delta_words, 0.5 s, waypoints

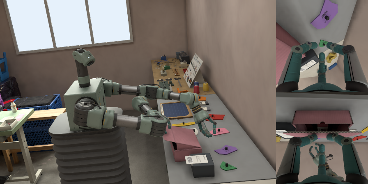R 88 775 1516, 60 80 1, 39 -30 87, 30, tips 0 -23 146, 20 11 147, -20 11 147. L 347 807 1461, 38 82 -43, 92 -29 26, 30, tips 0 23 146, 19 -12 146, -20 -11 146. Base. Camera 934, -3 32 95, 99 11 0

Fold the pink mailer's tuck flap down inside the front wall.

R right 0 open 1t500499501i500500500m500500500 L left 7 down 24 away 2 cw 1 open 43t500525500i522487500m478487500 B500500500
